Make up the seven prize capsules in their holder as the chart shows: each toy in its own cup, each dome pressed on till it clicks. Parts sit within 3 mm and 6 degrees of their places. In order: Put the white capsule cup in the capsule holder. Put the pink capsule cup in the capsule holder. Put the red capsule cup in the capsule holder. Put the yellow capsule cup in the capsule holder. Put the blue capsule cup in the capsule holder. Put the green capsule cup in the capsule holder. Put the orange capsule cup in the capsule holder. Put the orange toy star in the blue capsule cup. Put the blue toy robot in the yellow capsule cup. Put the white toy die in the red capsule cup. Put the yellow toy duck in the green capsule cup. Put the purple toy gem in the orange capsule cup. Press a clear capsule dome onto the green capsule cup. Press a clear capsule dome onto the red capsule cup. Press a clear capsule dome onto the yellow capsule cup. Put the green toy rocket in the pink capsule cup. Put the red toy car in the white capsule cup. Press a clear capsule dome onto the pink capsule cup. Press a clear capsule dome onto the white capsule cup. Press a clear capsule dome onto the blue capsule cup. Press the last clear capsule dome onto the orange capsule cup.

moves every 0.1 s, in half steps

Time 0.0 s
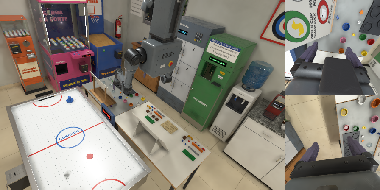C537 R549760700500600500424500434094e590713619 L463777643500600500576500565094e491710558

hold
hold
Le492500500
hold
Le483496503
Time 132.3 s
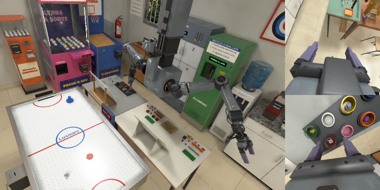C537 R493809714491600497468500595068e480669697 L706720404548571448427500432094e668646510

R404502525501500496500
R401508526501500496500
R399508526503500496500
R399510526503500496500
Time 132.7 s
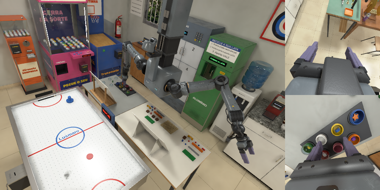C537 R471810720494600498468500595068e479668696 L706720404548571448427500432094e668646510

R402512524501500496500
R402514524501500496500
R401516526503500496500
R401518526503500496500
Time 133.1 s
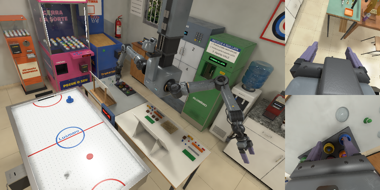C537 R452813724497600498468501595068e476677696 L706720404548571448427500432094e668646510

R408524523503500496500
R417530521503500496500
R440526515
R472516507502500498500
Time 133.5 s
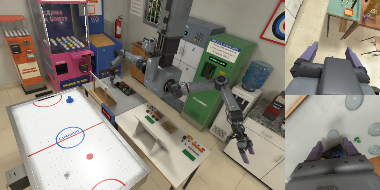C537 R432819729500600499468501595068e473692694 L706720404548571448427500432094e668646510

hold
R500502500
hold
hold
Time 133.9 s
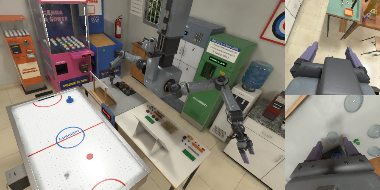C537 R431820730500600500468500595068e473694694 L706720404548571448427500432094e668646510

hold
R500526500
R502550500
R505552497
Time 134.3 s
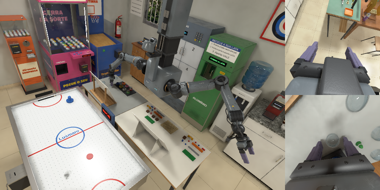C537 R431825730500600500468500595068e473700692 L706720404548571448427500432094e668646510

R502538500
R498520502
hold
hold
hold
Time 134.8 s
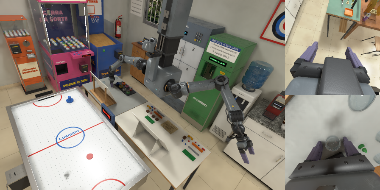C537 R431830730500600500468500595068e473706691 L706720404548571448427500432094e668646510

R500500500500500500471
hold
hold
hold
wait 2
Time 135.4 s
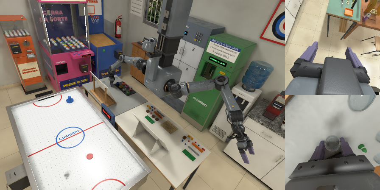C537 R431830730500600500468500595050e473706691 L706720404548571448427500432094e668646510

hold
hold
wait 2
R502478500
R509456498
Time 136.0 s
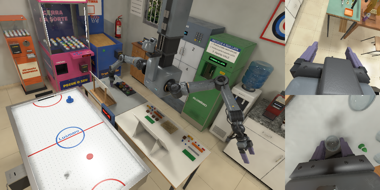C537 R431829729500600500468500595048e473703691 L706720403548571448427500432094e668646510

R533450496
R563458487
R583468483
R587474482
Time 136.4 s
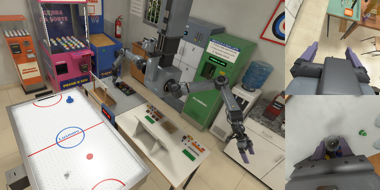C537 R441820728500600501468499595048e474685695 L706720404548571448427500432094e668646510

R587480480
R585486481
R578500484e509478504
R563510487
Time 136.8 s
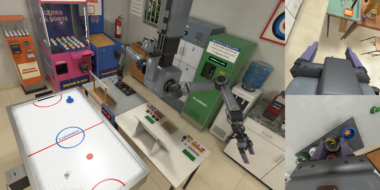C537 R462816724500600501468499595048e476676696 L706720404548571448427500432094e668646510

R536512491
R513508496
R500504500
hold
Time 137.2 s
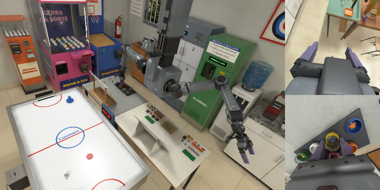C537 R466818722500600500468500595048e476677696 L706720404548571448427500432094e668646510

hold
R498508500
R498518498
R498522498
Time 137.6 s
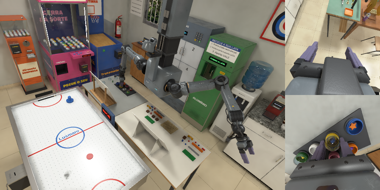C537 R466820722500600500468500595048e476679696 L706720404548571448427500432094e668646510

R500518500
R500510500
hold
hold
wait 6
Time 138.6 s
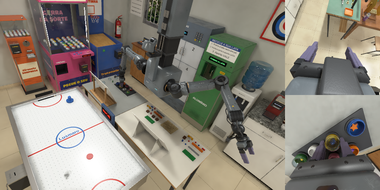C537 R466822722500600500468500595048e476681696 L706720404548571448427500432094e668646510

hold
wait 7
R502498498
R502490498
R500488500
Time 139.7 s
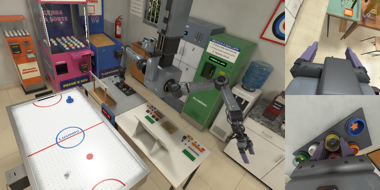C537 R466821722500600500468500595048e476680696 L706720404548571448427500432094e668646510

R498492502
hold
hold
R500506500
R500512500
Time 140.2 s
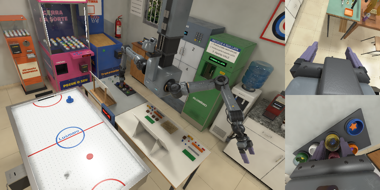C537 R466820722500600500468500595048e476679696 L706720404548571448427500432094e668646510

R502510500
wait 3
R500500500500500500515
hold
hold
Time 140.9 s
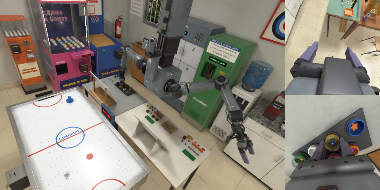C537 R466822722500600500468500595048e476680696 L706720404548571448427500432094e668646510

hold
hold
hold
hold
hold
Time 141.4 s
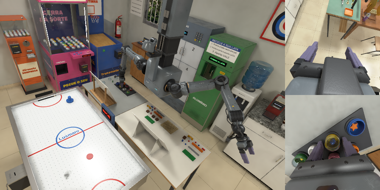C537 R466822722500600500468500595063e476680696 L706720404548571448427500432094e668646510

R498486500
R498460500
R495436503500498500500
R492424511501496496500
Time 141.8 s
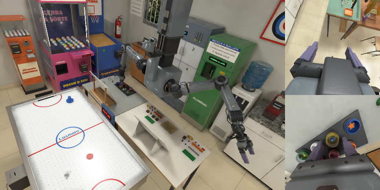C537 R466813722500600500467500595063e477673696 L706720404548571448427500432094e668646510

R475436526504492491500
R449466545507488487500
R432494560507484483500
R427508566508482481500
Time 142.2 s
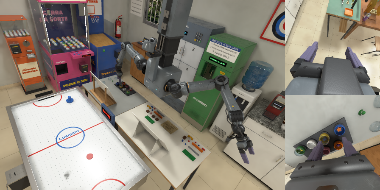C537 R456805732509599505459499591063e475670694 L706720404548571448427500432094e668646510

R432516558508484481500
R444524549509486485500
R460528537508488487500
R482518521
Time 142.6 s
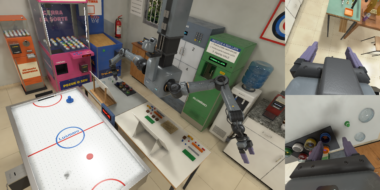C537 R443809743519597512449500586063e473691694 L706720404548571448427500432094e668646510

hold
hold
R500502500500500500500
hold
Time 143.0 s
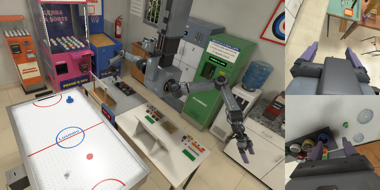C537 R443810744520597513449500586063e473694693 L706720404548571448427500432094e668646510

hold
hold
L500502500
R498498500 L500506500
Re498500500 L500510500e500508502
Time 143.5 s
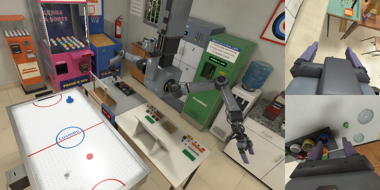C537 R443810743521597512449500586063e473694693 L706720404548571448427500432094e668646510

Re498498502 L500512500e500514500
Re498496502 L500516500e500518502
Re500494502 L500518500e500520500
Re500496502 L500524500e498524500
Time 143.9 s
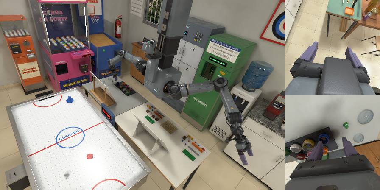C537 R442810743520597512449500586063e473693694 L706725404548571448427500432094e668650510

Re498496500 L500526500e498526500
Re498496500 L500528500e500528502
Re500498500 L500530500e500530502
Re500500498 L500534500e500536500
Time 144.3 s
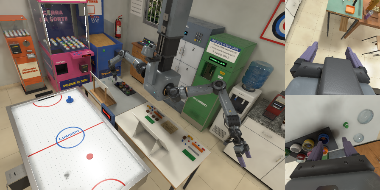C537 R443810743521597512449500586063e473692694 L706731404548571448427500432094e668656510

Re500500498 L500536500e500538500
Re500502498 L500538500e500538500
R500498500e503504496 L500540500e500540500
Re503504496 L500542500e500542500
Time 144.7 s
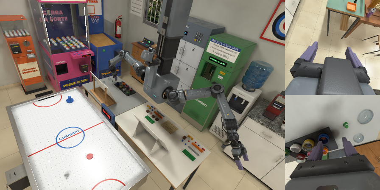C537 R442810743520597512449500586063e473693693 L706740404548571448427500432094e668665510

Re503506496 L500544500e500542500
Re505508495 L500544500e500542500
Re505508495 L500544500e500544500
Re505510495 L500544500e502544500
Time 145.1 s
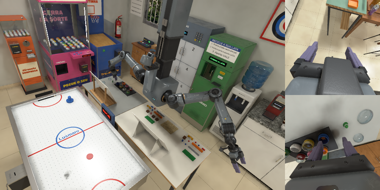C537 R443810743520597512449500586063e474694692 L706750403548571448427500432094e668675510

Re505510495 L500546500e502542500
Re505510495 L500546500e500542500
Re505512493 L500544500e500542500
Re505514493 L500542500e500542500
